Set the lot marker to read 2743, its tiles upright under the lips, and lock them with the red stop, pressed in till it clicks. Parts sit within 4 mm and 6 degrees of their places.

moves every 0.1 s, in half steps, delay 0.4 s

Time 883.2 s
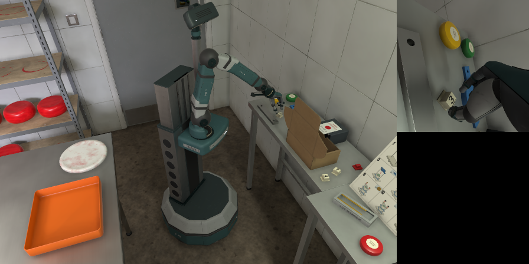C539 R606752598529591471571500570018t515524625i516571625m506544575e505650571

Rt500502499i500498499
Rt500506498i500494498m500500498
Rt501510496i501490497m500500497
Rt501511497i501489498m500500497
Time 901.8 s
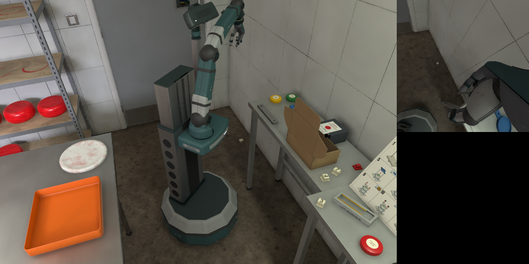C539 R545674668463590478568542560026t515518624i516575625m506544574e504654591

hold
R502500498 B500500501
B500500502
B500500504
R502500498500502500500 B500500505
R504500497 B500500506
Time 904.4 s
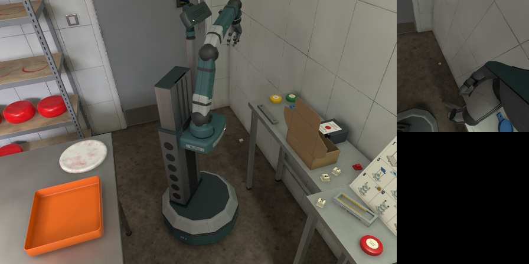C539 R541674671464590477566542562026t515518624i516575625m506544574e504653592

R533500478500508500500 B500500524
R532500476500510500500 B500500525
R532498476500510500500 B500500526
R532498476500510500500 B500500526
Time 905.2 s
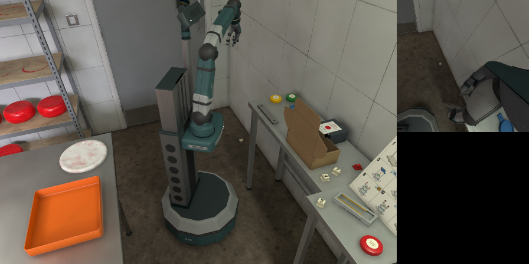C539 R540673671464590476565543563026t515518624i516575625m506544574e503652592

R536500473500510500500 B500500527
R536500473500510500500 B500500527
R536500473500510500500 B500500527
R538500475500510500500 B500500527
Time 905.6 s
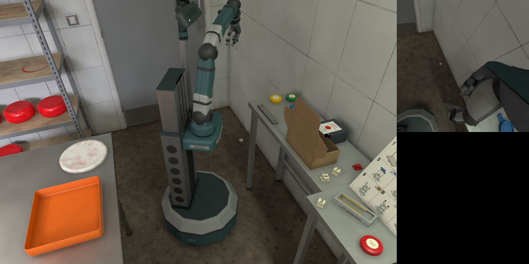C539 R540674672464590476565543563026t515518624i516575625m506544574e503652592

R538500473500510500500 B500500527
R536500473500510500500 B500500526
R536500473500510500500 B500500526
R538500475500510500500 B500500525
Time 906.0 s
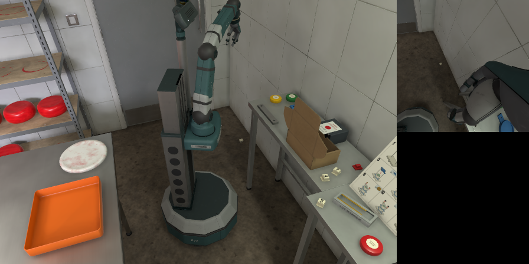C539 R540674672464590476565543563026t515518624i516575625m506544574e502652592

R536500475500510500500 B500500525
R536498475500510500500 B500500525
R534498474500510500500 B500500525
R534500476500510500500 B500500524
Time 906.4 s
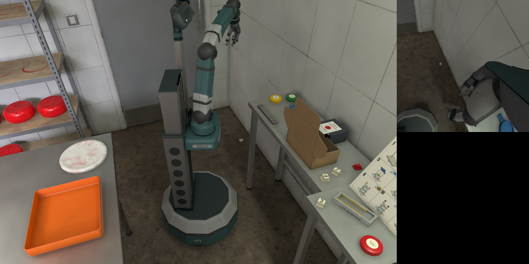C539 R540674672464590476565542563026t515518624i516575625m506544574e502651592

R534500476500508500500 B500500523
R534500476500508500500 B500500523
R534500476500510500500 B500500522
R533500478500510500500 B500500522
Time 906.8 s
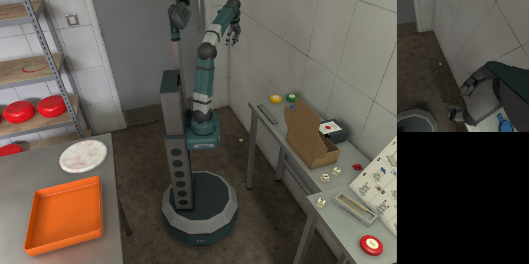C539 R540673672464590476565542563026t515518624i516575625m506544574e502651592

R531500478500508500500 B500500521
R531500478500508500500 B500500520
R529500479500508500500 B500500519
R529500479500508500500 B500500518
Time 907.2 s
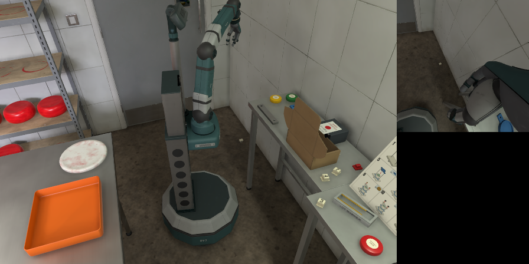C539 R540674671464590476565542563026t515518624i516575625m506544574e501651593

R527500481500508500500 B500500518
R527500481500508500500 B500500517
R526500483500506500500 B500500516
R524500484500506500500 B500500514
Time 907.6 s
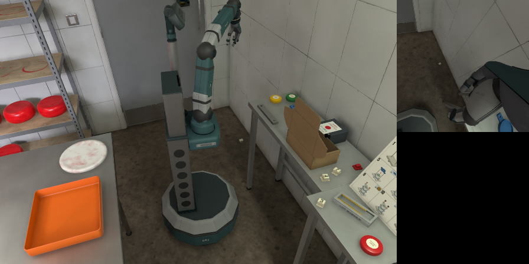C539 R541674671464590476566542563026t515518624i516575625m506544574e501651593

R522500484500506500500 B500500513
R522498484500506500500 B500500512
R520498486500506500500 B500500512
R518500487 B500500511
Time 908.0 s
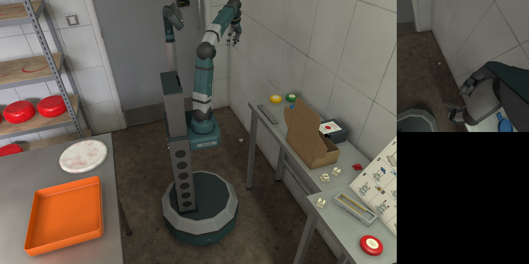C539 R541674671464590476566542562026t515518624i516575625m506544574e501650593

R516500487500504500500 B500500510
R514500489500504500500 B500500508
R514500489500504500500 B500500507
R513500492 B500500505
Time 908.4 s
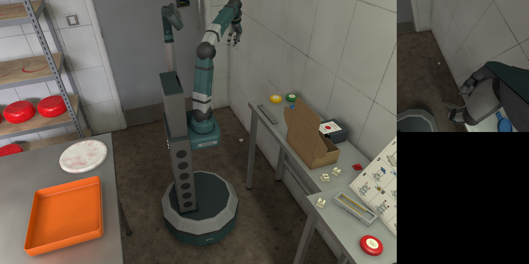C539 R542673670464590476566542562026t515518624i516575625m506544574e500650593

R511500492500502500500 B500500504
R509500494500502500500 B500500503
R507500495500502500500 B500500503
R505500495500502500500
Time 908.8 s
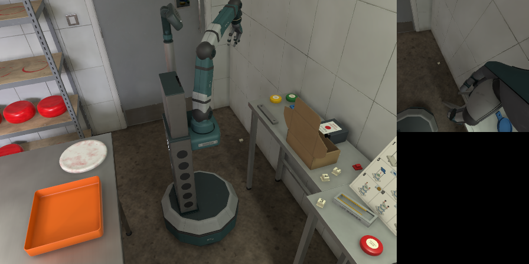C539 R542674670464590476567542561026t515518624i516575625m506544574e500650593

R503500495
R504500497
R504500497
hold
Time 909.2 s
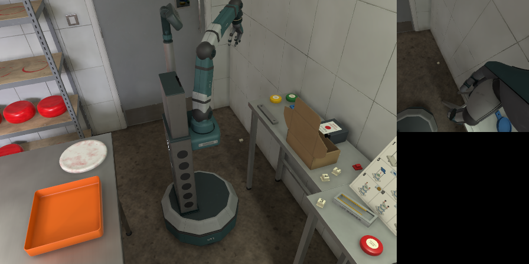C539 R543674669464590477567542561026t515518624i516575625m506544574e500650593

hold
hold
B500500501
B500500506
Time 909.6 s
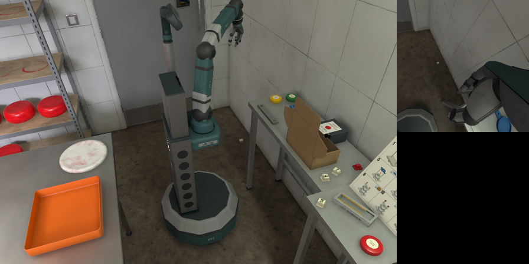C539 R544674669464590477567542561026t515518624i516575625m506544574e500650592

B500500514
B500500524
R498500500 B500500533
B500500541
B500500548
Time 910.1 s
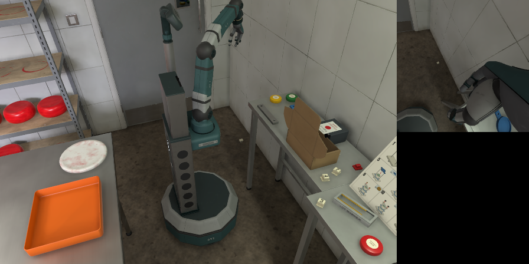C539 R543674669464590476567542561026t515518624i516575625m506544574e500650593

B500500555
B500500561
R498500500 B500500568
B500500573
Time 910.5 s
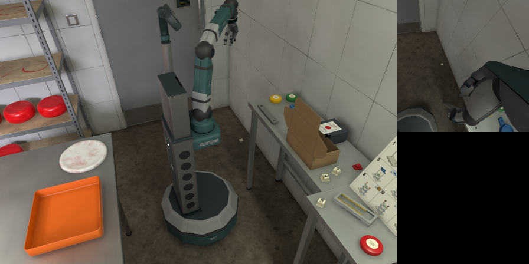C539 R533674675467590473560542568026t515518624i516575625m506544574e498650595

B500500578
B500500581
B500500585
B500500586
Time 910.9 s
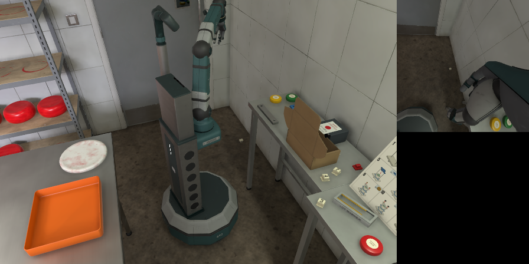C539 R514674684472590467547542577026t515518624i516575625m506544574e494650599

B500500588
B500500587
B500500588
B500500586
